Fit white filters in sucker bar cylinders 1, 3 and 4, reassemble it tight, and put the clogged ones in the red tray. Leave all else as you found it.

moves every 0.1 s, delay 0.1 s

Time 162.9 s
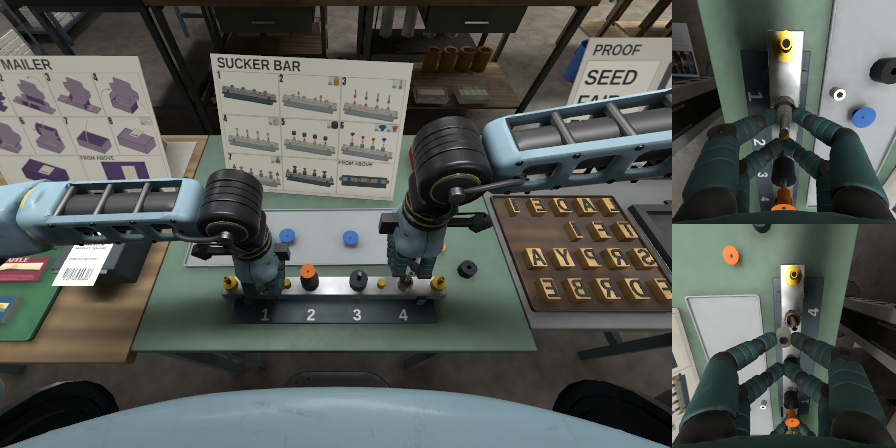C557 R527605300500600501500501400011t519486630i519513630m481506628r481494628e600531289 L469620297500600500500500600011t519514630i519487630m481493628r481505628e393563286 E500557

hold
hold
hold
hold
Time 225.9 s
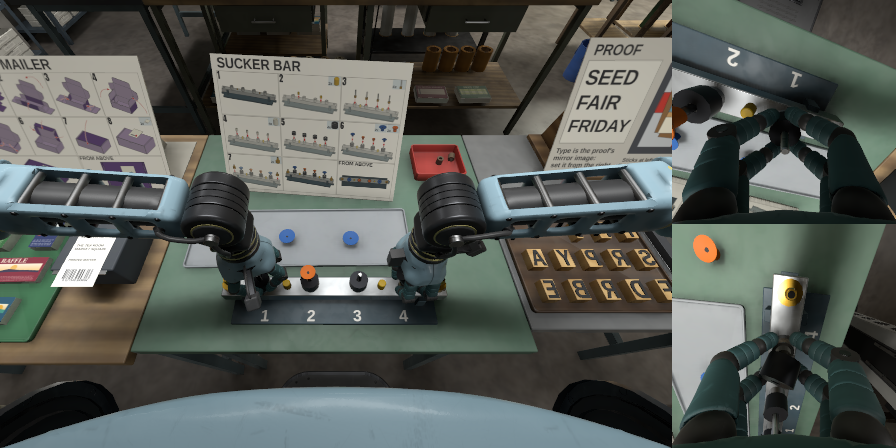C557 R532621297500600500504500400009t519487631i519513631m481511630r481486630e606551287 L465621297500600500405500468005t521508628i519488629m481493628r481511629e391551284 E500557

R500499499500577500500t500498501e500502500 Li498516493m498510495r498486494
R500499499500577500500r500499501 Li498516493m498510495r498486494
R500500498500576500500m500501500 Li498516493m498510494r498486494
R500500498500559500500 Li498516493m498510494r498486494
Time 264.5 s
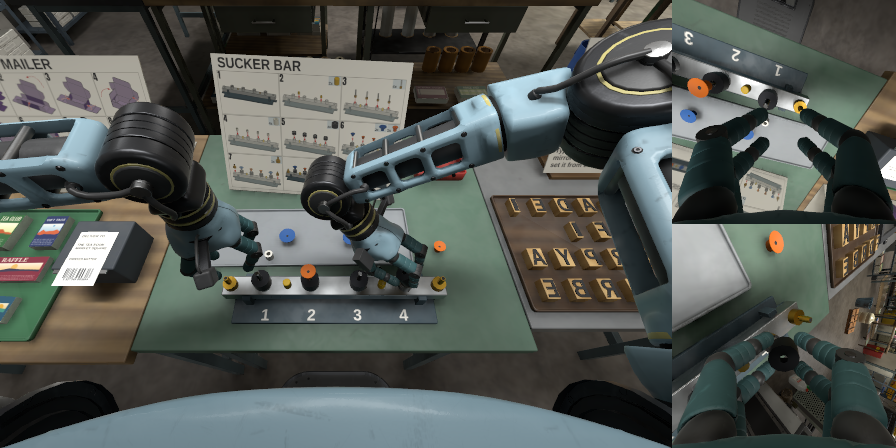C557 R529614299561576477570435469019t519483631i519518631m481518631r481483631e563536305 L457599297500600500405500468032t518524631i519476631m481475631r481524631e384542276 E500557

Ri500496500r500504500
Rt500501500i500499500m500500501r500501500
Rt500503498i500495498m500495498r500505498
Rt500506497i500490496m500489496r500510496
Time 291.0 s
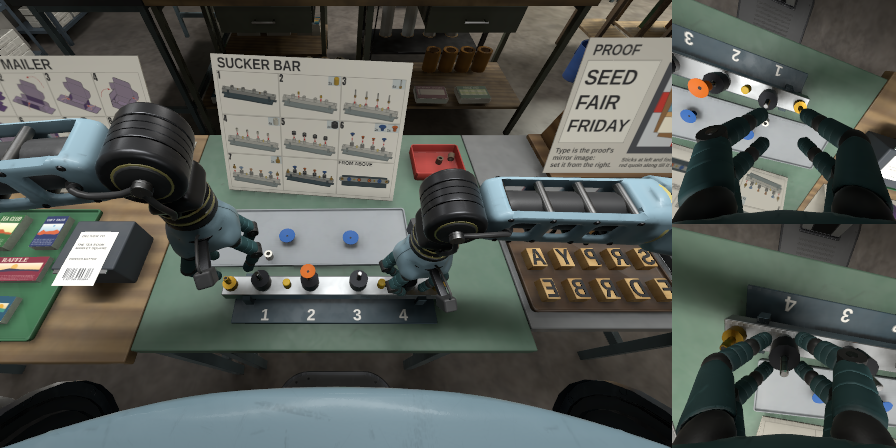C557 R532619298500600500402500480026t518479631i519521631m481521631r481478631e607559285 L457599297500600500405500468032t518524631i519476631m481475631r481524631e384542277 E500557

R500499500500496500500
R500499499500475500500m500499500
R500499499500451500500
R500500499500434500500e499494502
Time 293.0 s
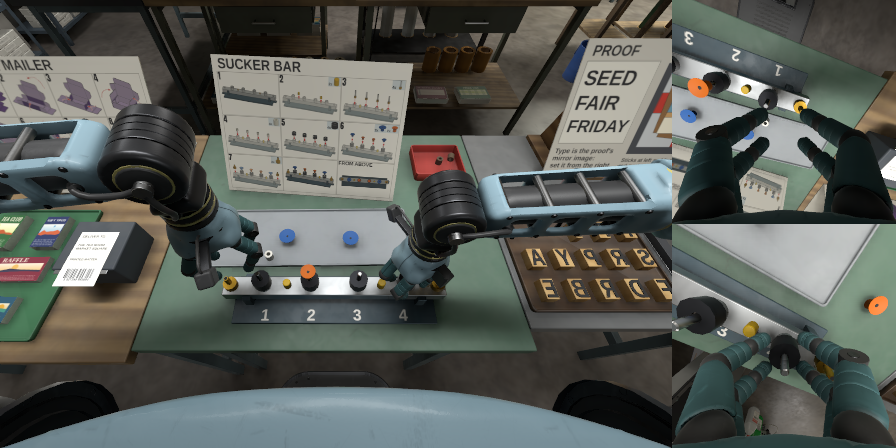C557 R531620298500600500582500558027t518478631i519522631m481521631r481478631e606552287 L457599297500600500405500468032t518524631i519476631m481475631r481524631e384543277 E500557

R500499499500423500500
R500499499500423500500
R501499499500424500500
R501500499499424500500
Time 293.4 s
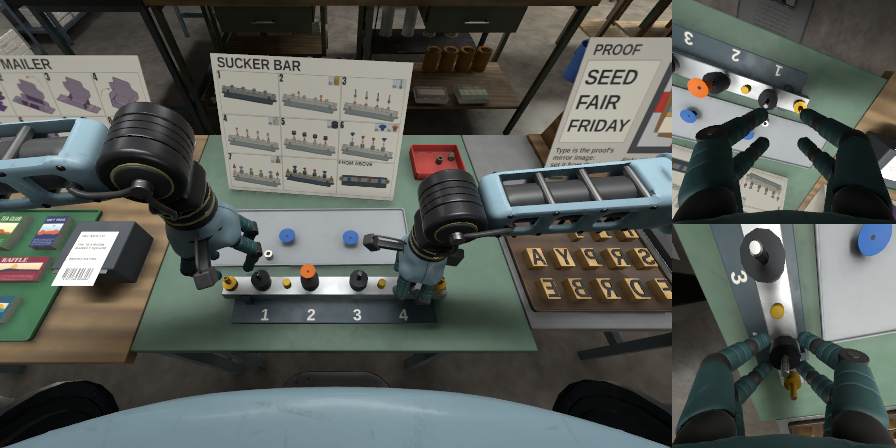C557 R531619298500600500506500600027t518478631i519522631m481521631r481478631e606550287 L457599297500600500405500468032t518524631i519476631m481475631r481524631e384542276 E500557

R500500499500424500500t500504500i500494500m500495500r500505500e499494501
R500500499500424500500
R500499499500427500500t500504500i500494500m500495500r500505500
R500499499500448500500t500504500i500495500m500495500r500505500
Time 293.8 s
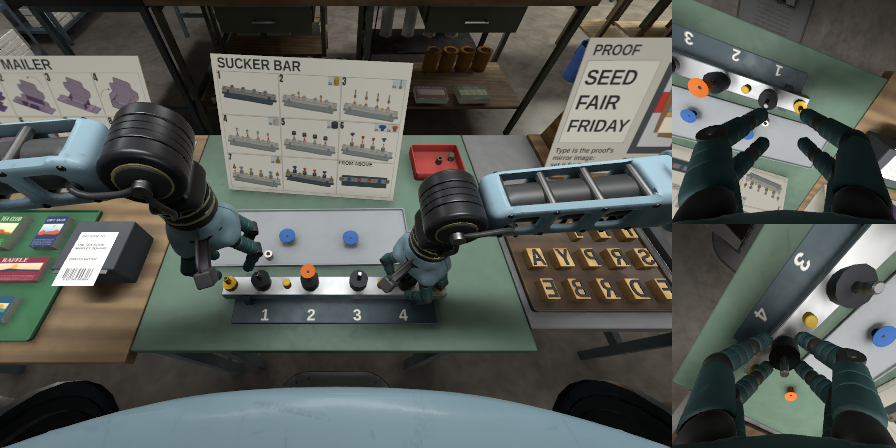C557 R532620297500600500419500559020t518482631i519518631m481518631r481482631e606548287 L457599297500600500405500468032t518524631i519476631m481475631r481524631e384543277 E500557

R500499499500472500500t500504500m500496500r500505500
R500500499t500501500i500497499m500497499r500503499
Rt500503499i500492497m500493497r500507497
Rt500505497i500489495m500489495r500511495
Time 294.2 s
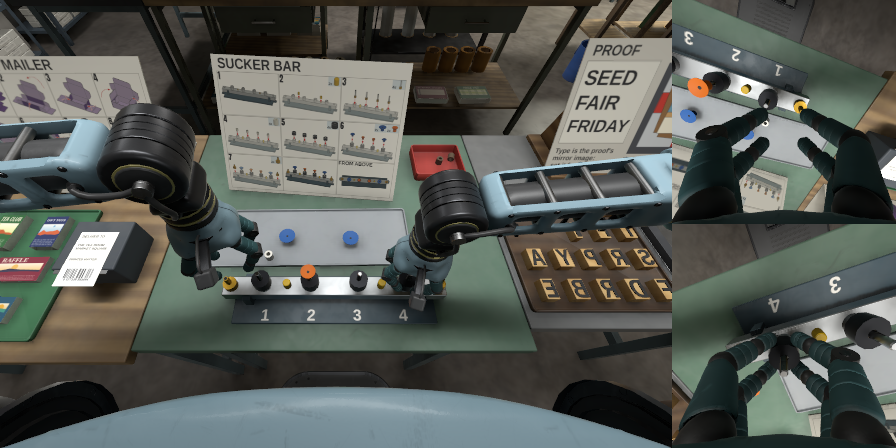C557 R532620298500600500404500528013t518485631i519514631m481515631r481485631e606548287 L457599297500600500405500468032t518524631i519476631m481475631r481524631e384543276 E500557

hold
R500499498500513500500t500505497i500489495m500488495r500512495
R500499498500537500500t500505498r500512495
R500499498500559500500t500506498i500488495m500486494r500514494e500502500
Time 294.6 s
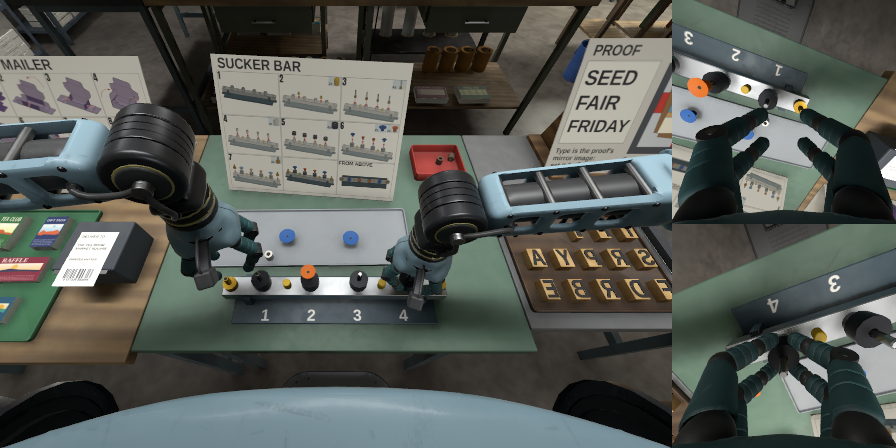C557 R531620297500600500409500541008t519487629i519511630m481512630r481487630e606548287 L457599297500600500405500468032t518524631i519476631m481475631r481524631e384543276 E500557

R501499498500571500500t500507498i500486494m500484493r500516493
R501499498500576500500t500508497i500484493m500483492r500518492
R500499498500577500500t500508497i500483492m500482492
R500499498500577500500m500482491e500503500
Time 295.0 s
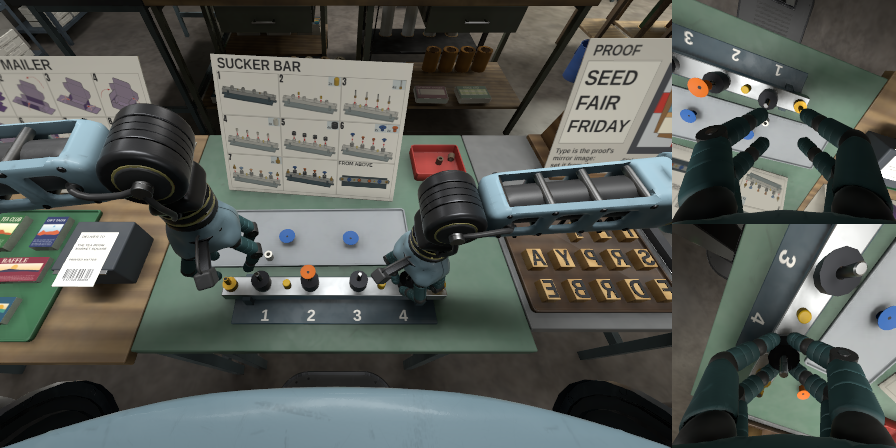C557 R532620297500600500470500595006t519489629i519511630m481512630r481488630e606550287 L457599297500600500405500468032t518524631i519476631m481475631r481524631e384543276 E500557

R500499498500577500500
R500499498500577500500
R500499498500578500500
R500499498501578500500
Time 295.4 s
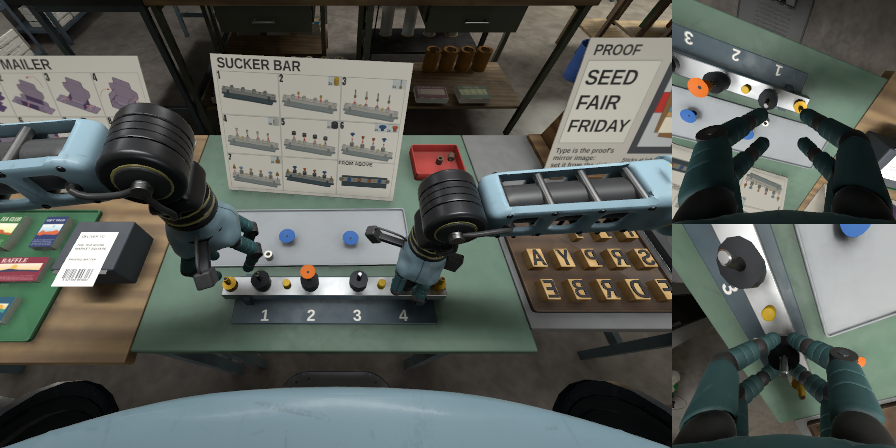C557 R531620297500600499545501589005t519489629i519511630m481511630r481488630e606550287 L457599297500600500405500468032t518524631i519476631m481475631r481524631e384542276 E500557

R500499498501577500500e499502500
R500499498500577500500
R500499498500577500500
R500499498500577500500
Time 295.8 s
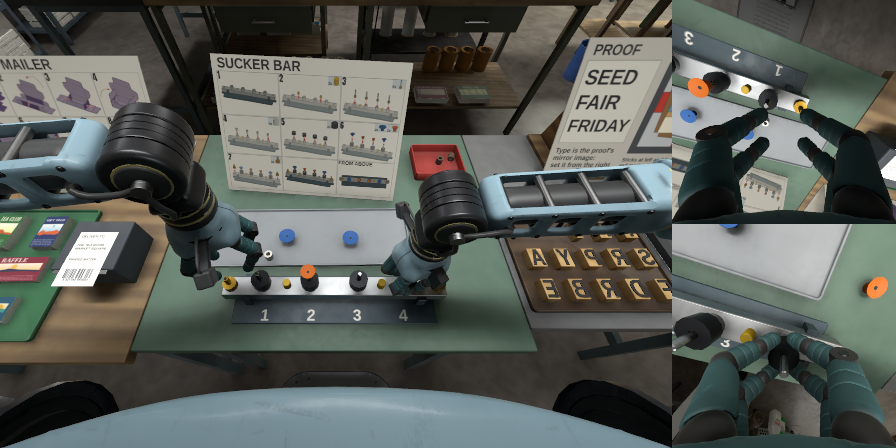C557 R532620298500600500598500520005t519489629i519511630m481511630r481488630e606552287 L457599297500600500405500468032t518524631i519476631m481475631r481524631e384542276 E500557

R500499498500577500500
R500499498500577500500
R500499498500578500500e498504500
R500499498500578499500
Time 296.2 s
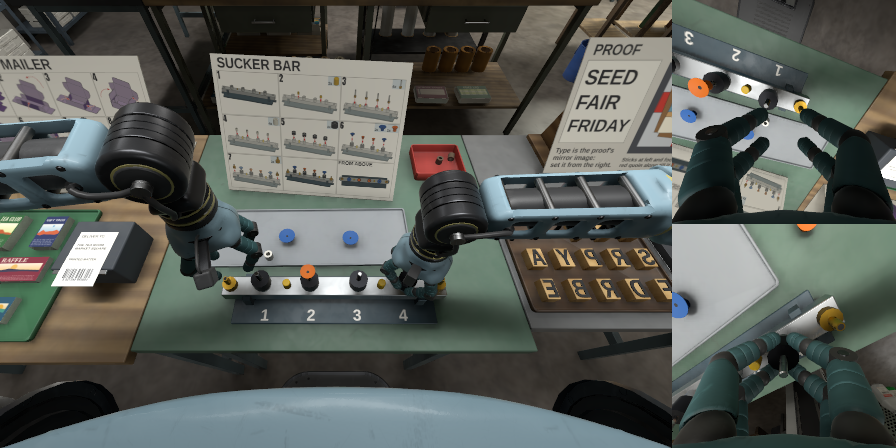C557 R532620297499600500577500437005t519489629i519510630m481511629r481488630e607554286 L457599297500600500405500468032t518524631i519476631m481475631r481524631e384542276 E500557

R500499499500577499500
R500499499500577500500
R500499499500577500500
R500499499500577500500t499506498i501486494m501485494r501515493e501505499
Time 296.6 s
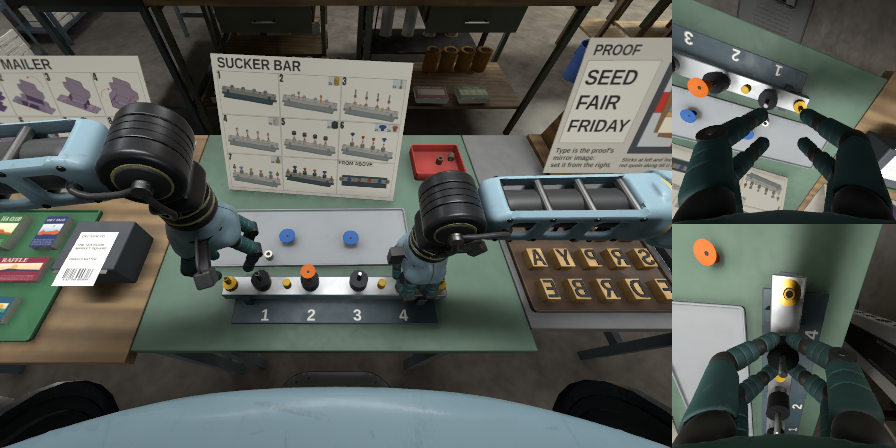C557 R532620297500600500499500400005t519488629i519509629m481511629r481488630e607556286 L457599297500600500405500468032t518524631i519476631m481475631r481524631e384542276 E500557

R500499499500577500500t499508497i501485493m501484492r501517492
R500499499500578500500t499508497i500486493m500482492
R500499499500578500500m500484492r500516492e500505499
R501499499500568500500i500488494m500485493r500513494
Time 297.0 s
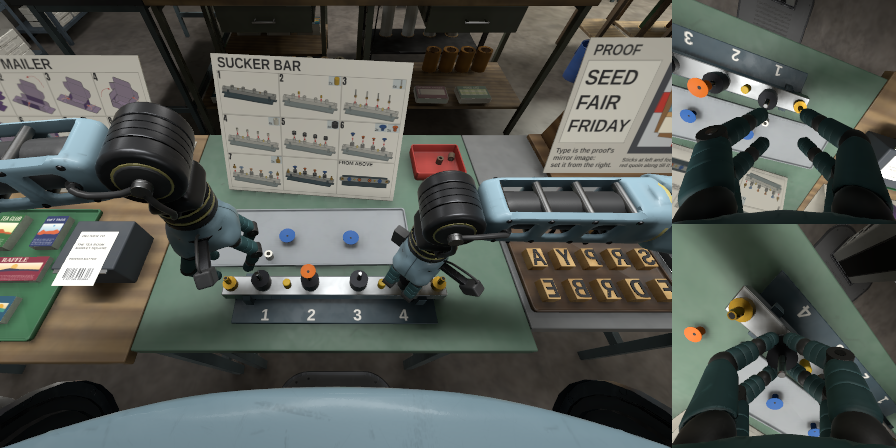C557 R531620297500600500429500429004t519487630i519506629m481510630r481489630e607558285 L457599297500600500405500468032t518524631i519476631m481475631r481524631e384542276 E500557

R501499500500566500500
Ri500490494m500487494
R499499498500500500500 B500500500
hold
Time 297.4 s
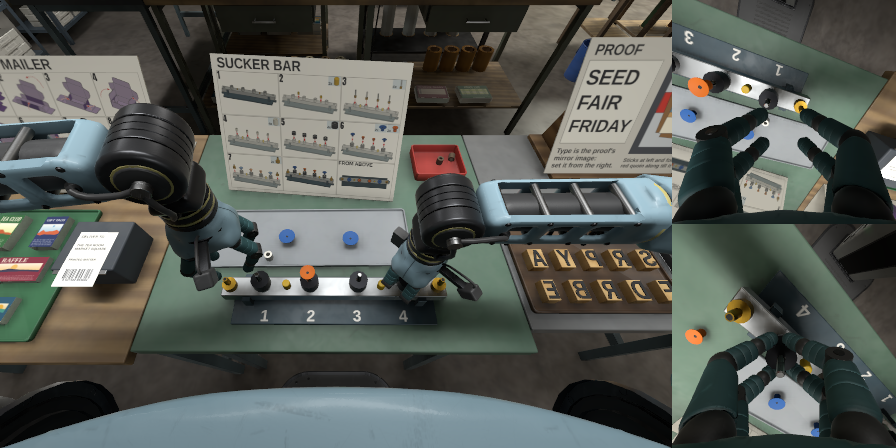C557 R531620296500600501429501429004t519486630i519506629m481510629r481489630e606558285 L457599297500600500405500468032t518524631i519476631m481475631r481524631e383542276 E500557

R499499498
Rt499510496i500489494m500487493r500515493
hold
R500499498500519500500
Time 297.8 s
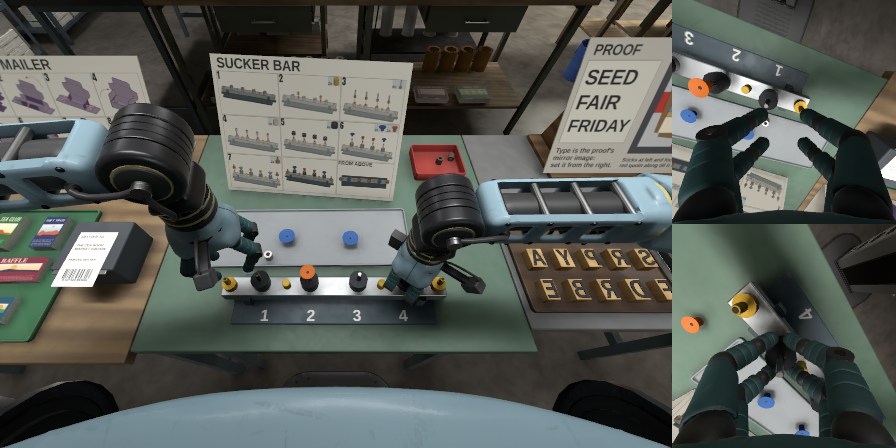C557 R531620297500600501440501420004t519487630i519507629m481508629r481488630e606558286 L457599297500600500405500468032t518524631i519476631m481475631r481524631e384542276 E500557

R500499498500527500500
R500499498500534500500
R500499499500543500500t499511496m500486493r500516492
R500499499500553500500
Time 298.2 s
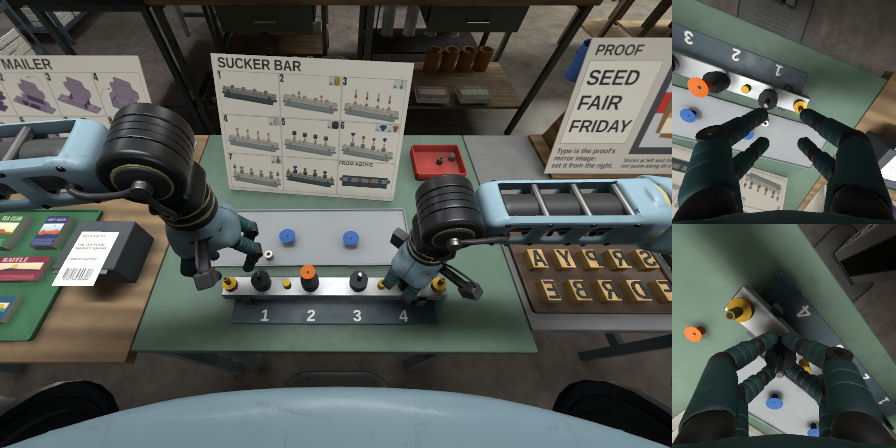C557 R531620296501600501430501428003t519486630i519505629m481509629r481488630e606558286 L457599297500600500405500468032t518524631i519476631m481475631r481524631e383542276 E500557

R501499500499562500500i500489494m500486493r500517492
R501499501499573500500
R501499501499575501500
R498499498500500500500 B500500500
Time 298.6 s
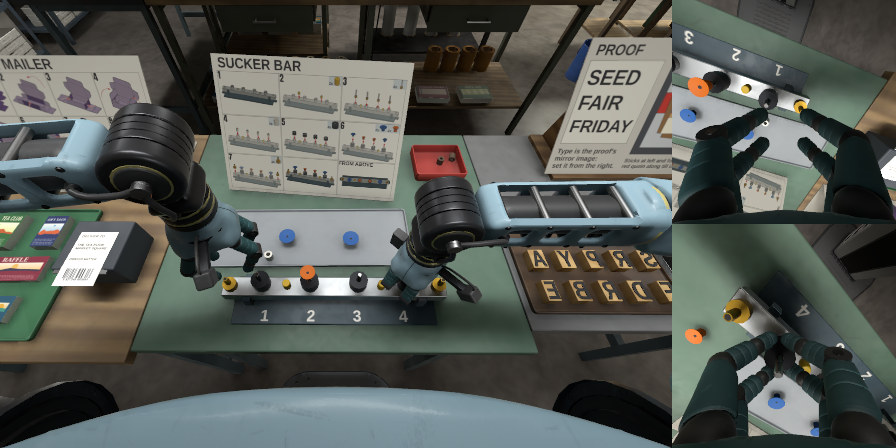C557 R530620296501600502429502430003t520486630i519505628m481508629r481488630e605559285 L457599297500600500405500468032t518524631i519476631m481475631r481524631e383542276 E500557

hold
hold
hold
hold
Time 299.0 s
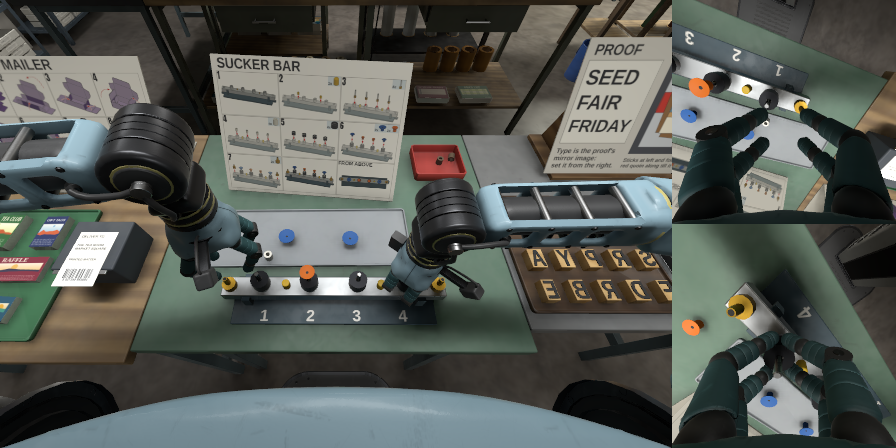C557 R531620296500600502440502420001t520488630i519505628m481507628r481486630e606559286 L457599297500600500405500468032t518524631i519476631m481475631r481524631e384542276 E500557

R499498498t499507496i500491494m500490494r500517492
R499498498t499500499i500501498m500499498r500508496
R500498499t499492501i500514502m500511502r500495500
R500497499t498488502i500519503m500516503r500489501
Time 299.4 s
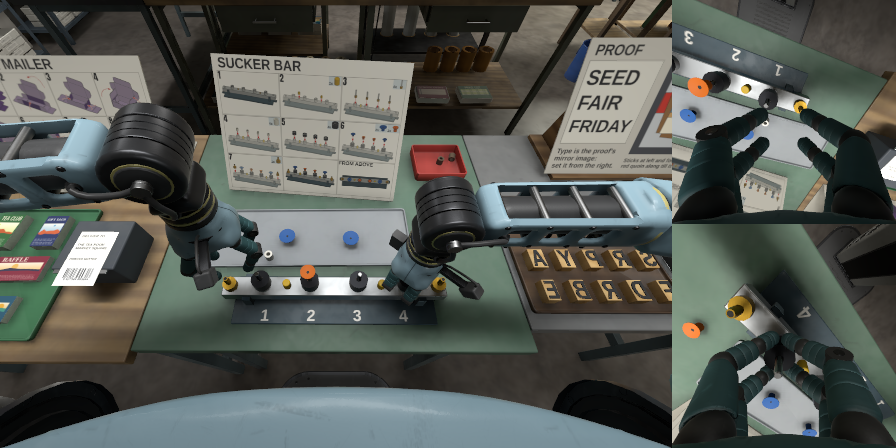C557 R531620296500600502434502425003t520487629i519505627m481510629r481487629e606559285 L457599297500600500405500468032t518524631i519476631m481475631r481524631e383542276 E500557

R501497500t499487502i500522504m500517503r500487502
R501498500t499491501i500518502m500511501r500490501
Rt499498500i500506500m500504500r500495500
R502500501i500501500r500499500
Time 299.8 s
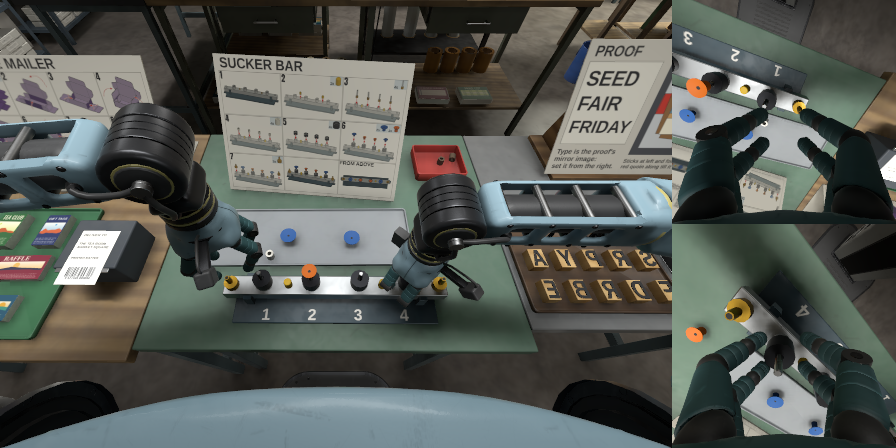C557 R531620297501600502430502429036t519474631i519526631m481524631r481475631e607559286 L457599297500600500405500468032t518524631i519476631m481475631r481524631e384543277 E500557

Rt500502500i500497500r500502500
hold
hold
hold
hold
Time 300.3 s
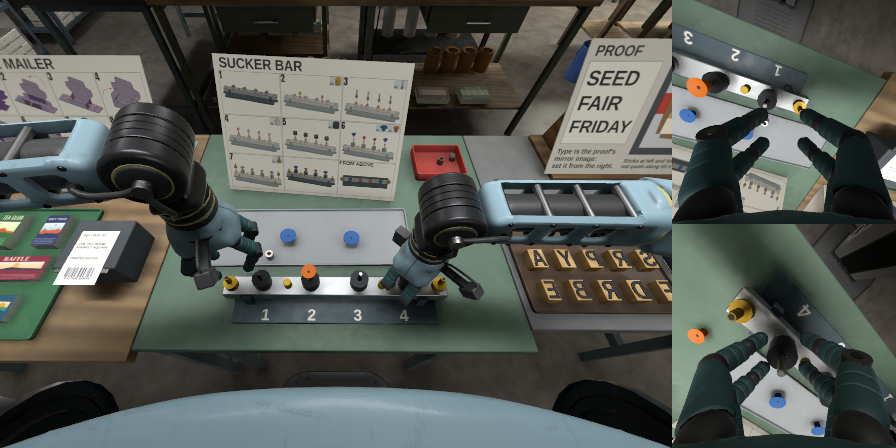C557 R532620297501600502429501430032t519476631i519524631m481525631r481476631e607559285 L457599297500600500405500468032t518524631i519476631m481475631r481524631e384543277 E500557

R500494499 L507500499i500501500
R500486499 L515500499500501500500t500496499i500507498m500506499r500494498
R500471499 L531499499500503500500t500498500i500502500m500503500r500498500
R501459500r500501500 L545499499500504500500t500495499i500508498m500507498r500492498
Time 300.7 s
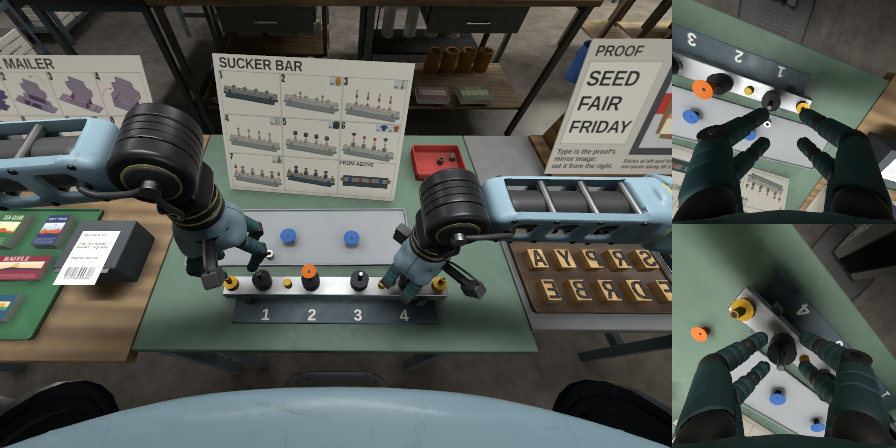C557 R532617297501600502429502430032t519476631i519524631m481525631r481476631e607559286 L460599297500600500405500469028t518522631i519479631m481478630r481522630e386542279 E500557

R505454501500496500500t500504499i500494499m500494499r500507499 L558499499500505500500t500501501i500499501m500499501r500501501
R511457502500490500500t500502500i500498500m500498500r500502500 L566500499500506500500t500501501m500499501e560492546
R524468504499479499500t500505499i500492498m500492498r500508498e518482482 L570500498501507499500
R537480506498469499500t500500501i500501500m500500501r500498500 L570500498501508499500
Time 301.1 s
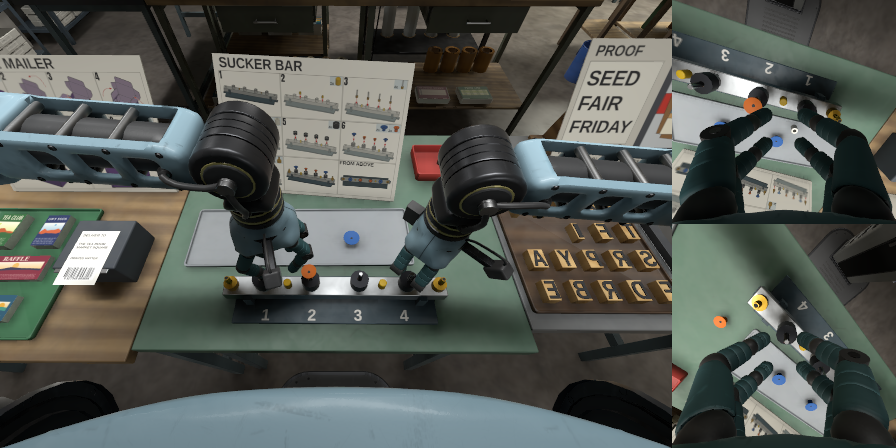C557 R534602298501600502434502425027t519478631i519521631m481522631r481480631e608553285 L479599297499600500403499475026t518522631i519480631m481479631r481521631e401540293 E500557

R547490509498461499500 L568500497501507499500
R549496509498458500500i500503501m500503501 L564502497500506499500i500499500
R541499508499465499500t500499500 L552512498500504498500
R529499505499474499500 L538523498500503498500
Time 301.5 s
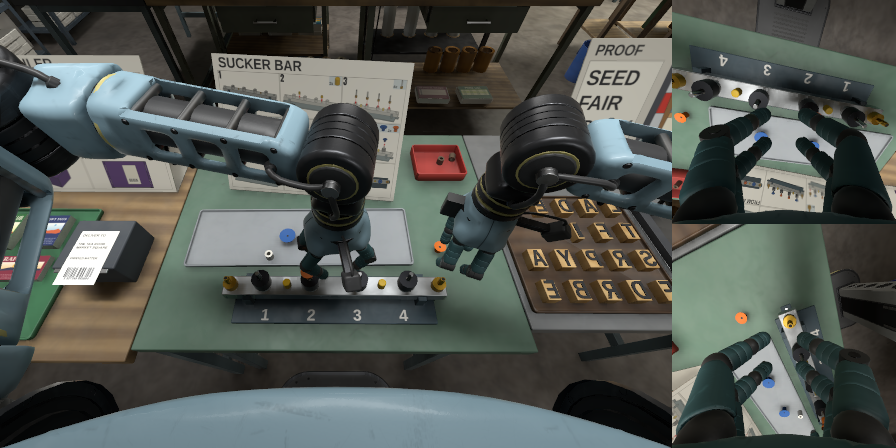C557 R550599301500600500476500403027t519478631i519522631m481522631r481478631e618550270 L503600297498600500402498483028t518522632i519478631m481478631r481522631e428539304 E500557

R515499503500485499500 L520535499
L508541499
L501540499501501499500
L500535499
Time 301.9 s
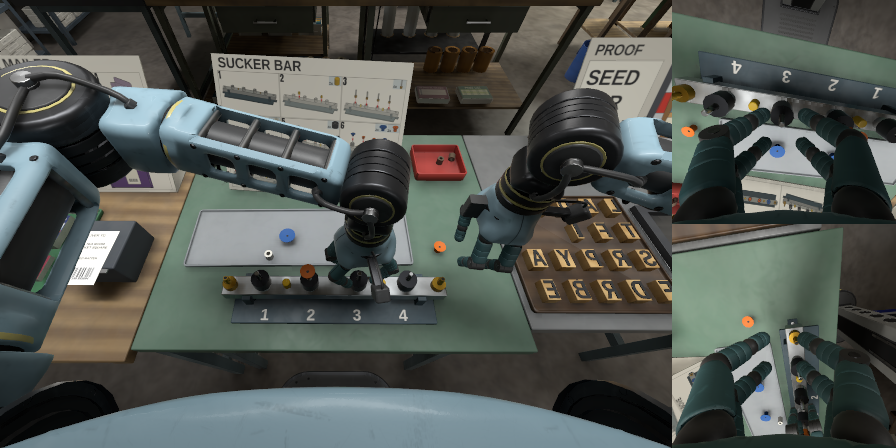C557 R554599302501600500489500401028t519478631i519522631m481522631r481478631e620550266 L509613297499600500401499484028t518522632i519478631m481478631r481522631e434546306 E500557

L499526499
L499517499
hold
L499503499
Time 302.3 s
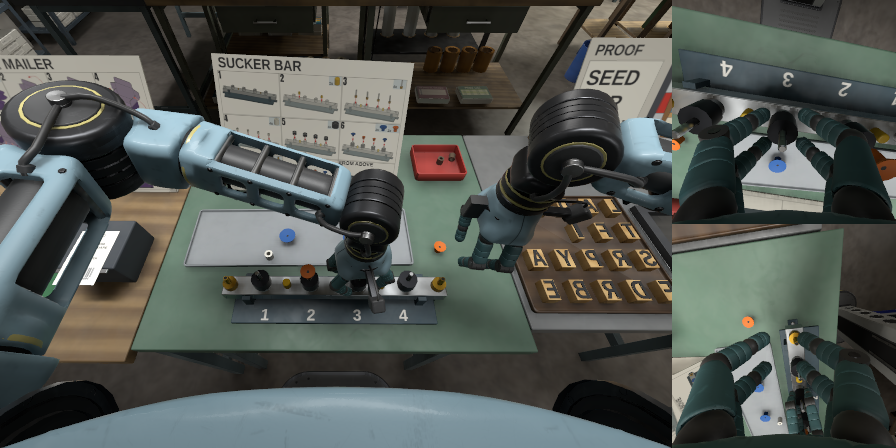C557 R554599302501600500489500401028t519478631i519522631m481522631r481478631e620550266 L509620297499600500401499485028t518522632i519478631m481478631r481522631e435549306 E500557

hold
hold
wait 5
R498499499 L497500499
hold
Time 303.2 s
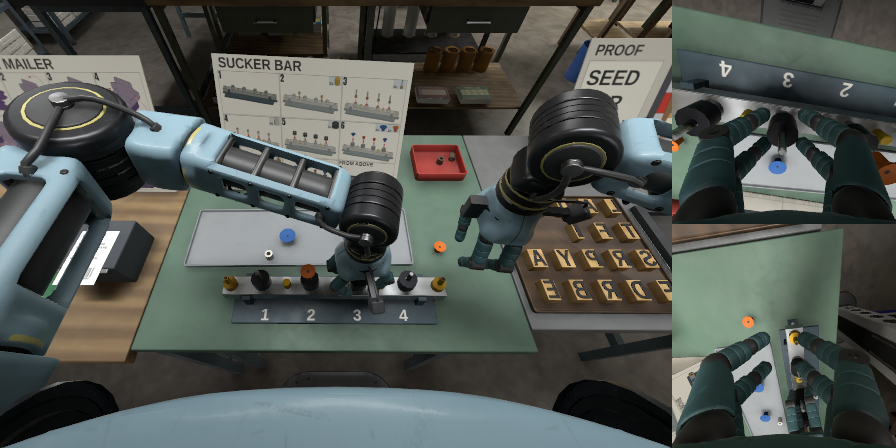C557 R554599302501600500489500401028t519478631i519522631m481522631r481478631e620550266 L509620297500600500401500485028t518522632i519478631m481478631r481522631e435549306 E500557

hold
hold
hold
L500499500500507500500t500494500i500505500m500505500r500495500
L501499500500514500500
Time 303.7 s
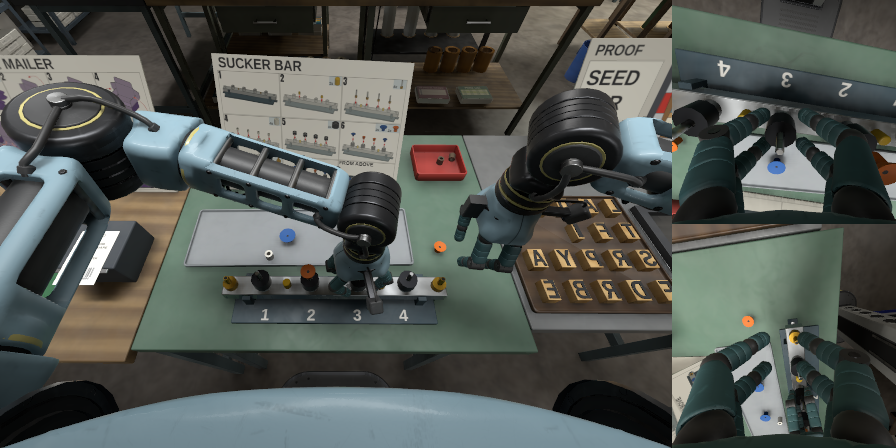C557 R554599302501600500489500401028t519478631i519522631m481522631r481478631e620550266 L508620297500600500401500485028t518522632i519478631m481478631r481522631e434549306 E500557

L501499500500513500500t500494500i500505500m500505500r500495500
Lt500495500i500506500m500505500r500495500
Lt500497499i500504499m500504499r500497499
Lt500494497i500509497m500509497r500492497
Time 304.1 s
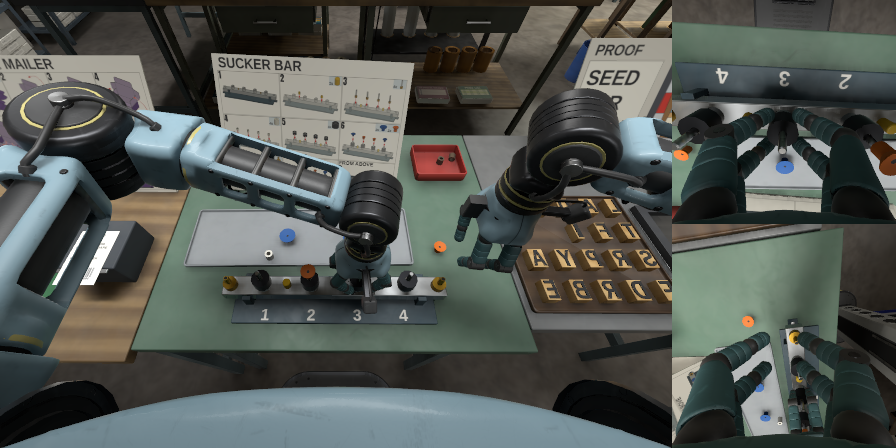C557 R554599302501600500489500401028t519478631i519522631m481522631r481478631e620550266 L509620297500600500400500498015t518515632i519484631m481484631r481516631e435549306 E500557

Lt500491496i500513495m500514495r500487495
L499499498500496500500i500513495m500513495
L499499498500476500500t500494498i500509496m500510496r500492497
L499499498500452500500
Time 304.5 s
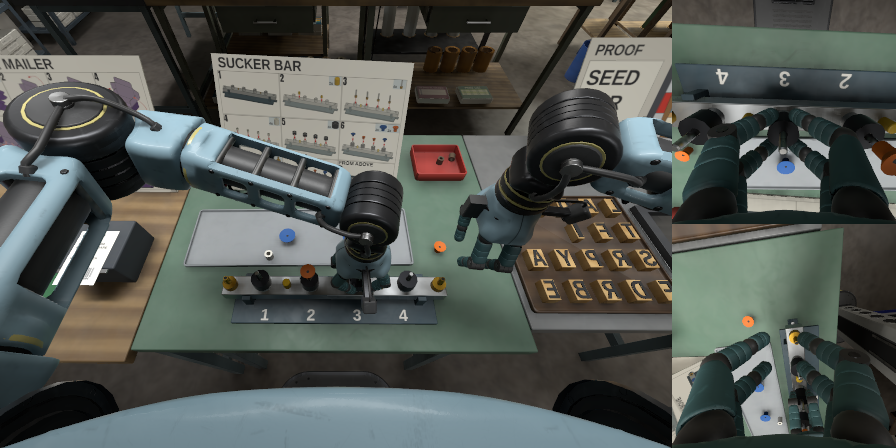C557 R554599302501600500489500401028t519478631i519522631m481522631r481478631e620550266 L509620297500600500400500497010t518512630i519487630m481486631r481512630e435549306 E500557

L499499499501434500500m500511496
L499498499501426500500m500509496
L498498499501423499500t500494498i500508497m500511496r500493497
L498498499500423499500t500494497i500510496m500512495r500491496e497500500
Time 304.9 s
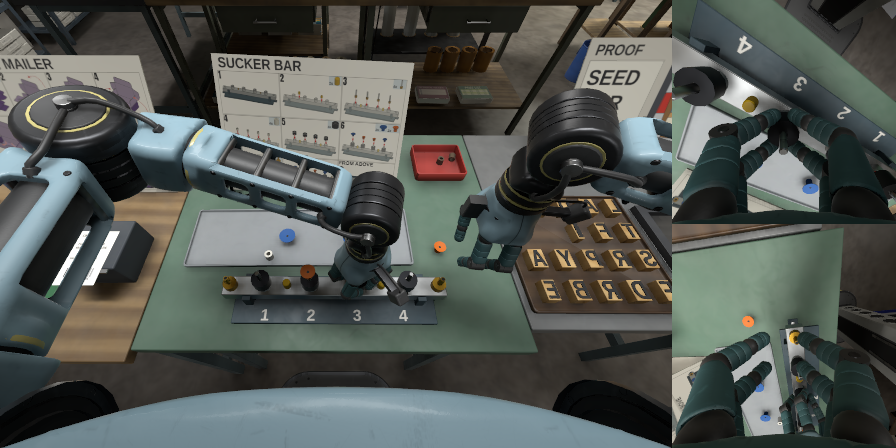C557 R554599302501600500489500401028t519478631i519522631m481522631r481478631e620550266 L509620297499600500429499430006t519511630i519489629m481487630r481511629e435550306 E500557

L498498499500423499500t500493497i500512495m500513494r500489495
L498498499500423500500
L498498499501423500500i500511495m500512495r500490495
L498498499501423500500m500511495
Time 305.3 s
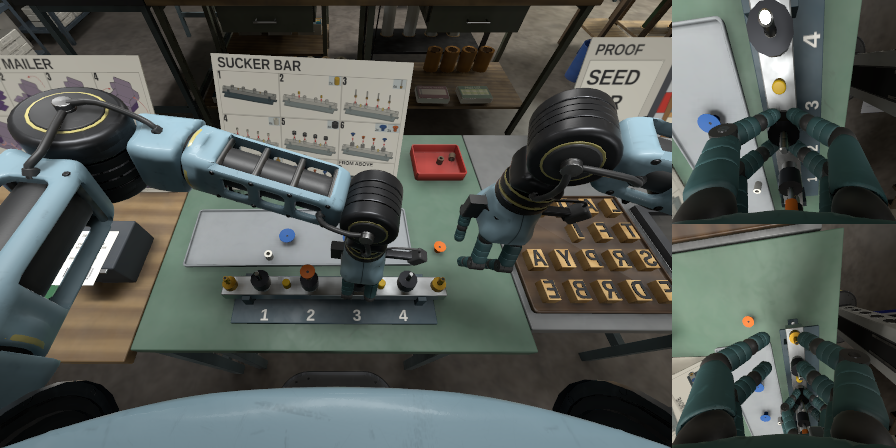C557 R554599302501600500489500401028t519478631i519522631m481522631r481478631e620550266 L509620297499600499499499400005t520510629i519489630m481489630r481511629e434550306 E500557

L498498499501423500500
L498498499500423500500
L498498499500424500500
L498498499500424500500
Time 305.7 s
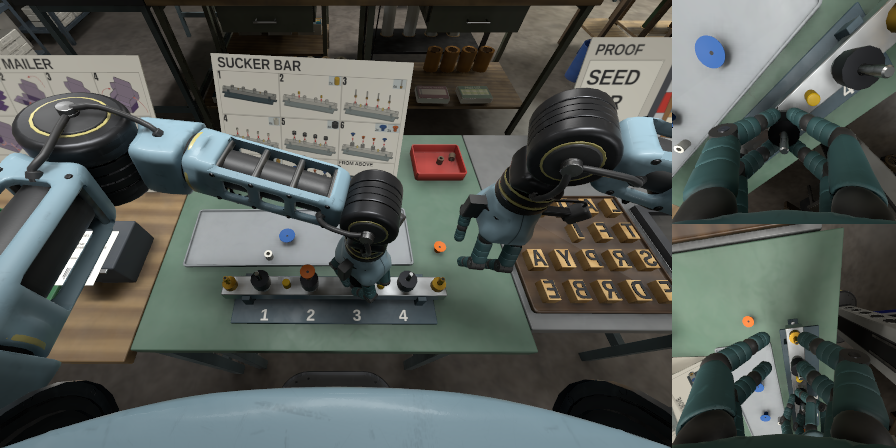C557 R554599302501600500489500401028t519478631i519522631m481522631r481478631e620550266 L509620297500600499584500446005t520510629i519489629m481489630r481511629e434552306 E500557

L498498498501423500500
L498498498501423500500
L498498498501423500500
L498498499500424500500
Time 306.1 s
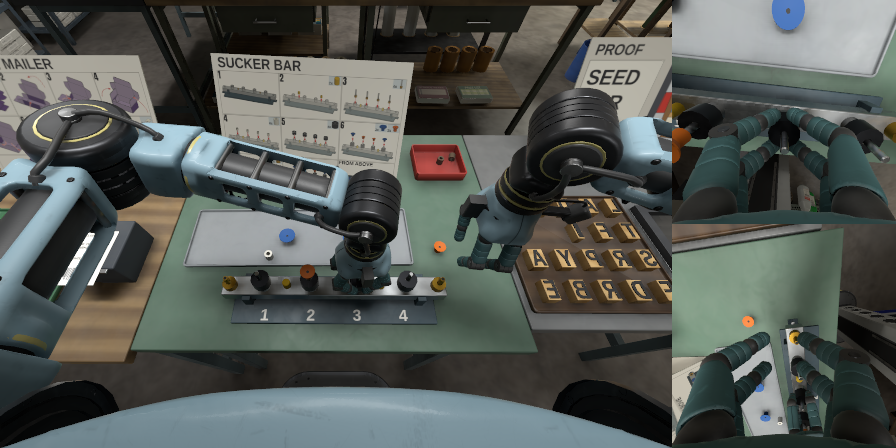C557 R554599302501600500489500401028t519478631i519522631m481522631r481478631e620550266 L509620297500600499598500521005t520510629i519489629m481489630r481511629e433553305 E500557

L498498499500424500500
L498498499500423500500
L498498499500423500500
L498498499500423500500
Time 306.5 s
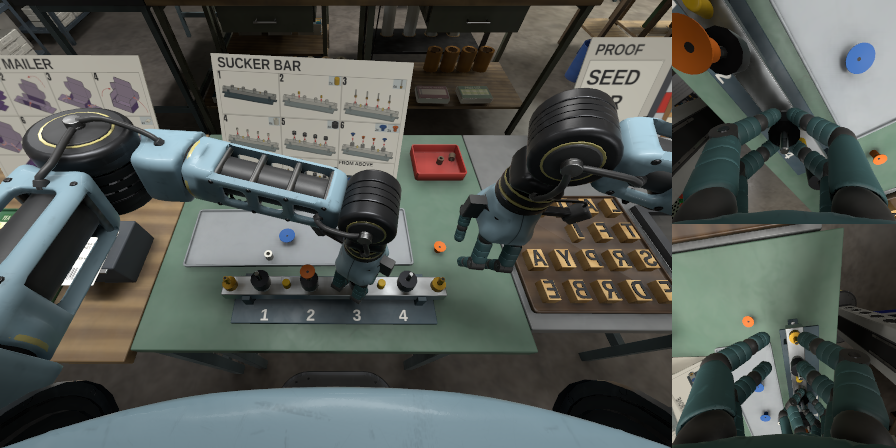C557 R554599302501600500489500401028t519478631i519522631m481522631r481478631e620550266 L509620297501600500535500594005t520510629i519489629m481489630r481511629e433556305 E500557

L498498498500423500500
L498498498500423500500
L498498498500424500500
L498498498500428500500i500511495m500511495e501505499
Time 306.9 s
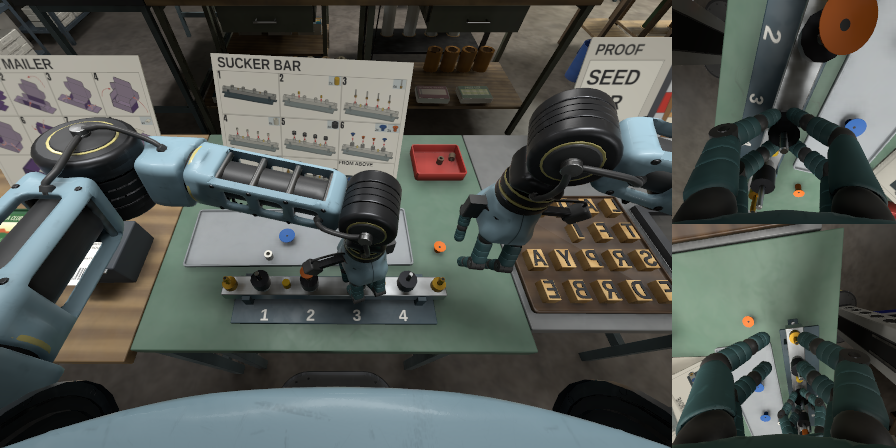C557 R554599302501600500489500401028t519478631i519522631m481522631r481478631e620550266 L509620297500600500449500586005t520510629i519489629m481489630r481511629e433559305 E500557

L498497498500448500500t499498499i500506497m500506497r500494497
Lt499506501i500497500m500497500r500503500
Lt499511502i500490502m500491502r500510502
Lt499511502i500489502m500490501r500511502
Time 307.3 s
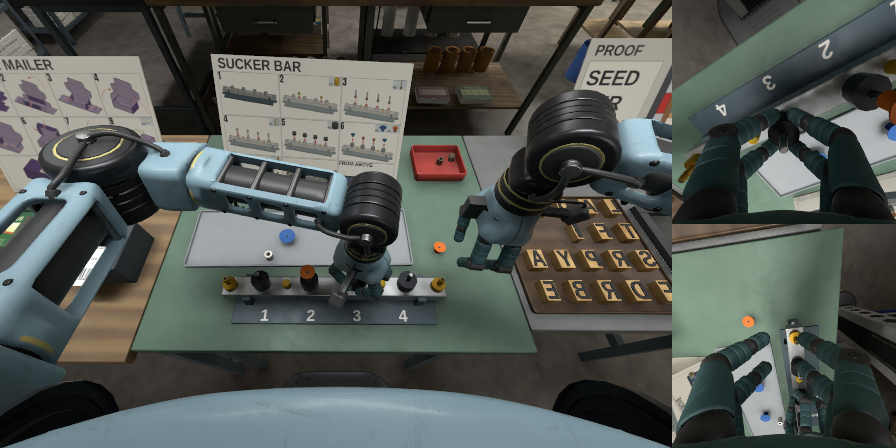C557 R554599302501600500489500401028t519478631i519522631m481522631r481478631e620550266 L509620297500600500411500546010t519513630i519487630m481487630r481513629e433560305 E500557

Lt499508501i500490501m500491501r500510502
L499499499500500500500t500503500i500495500m500494500r500505501
Li500499500m500498500r500501500
Lm500501500
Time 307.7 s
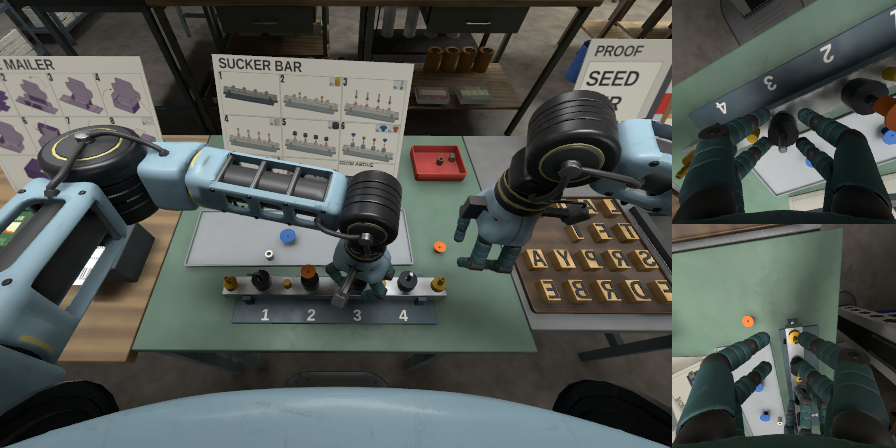C557 R554599302501600500489500401028t519478631i519522631m481522631r481478631e620550266 L509620297500600500411500545029t518522631i519477631m481478631r481522631e433560305 E500557

L499500499500513500500
L499500499500537500500
L499500499500559500500
L499499499500572500500
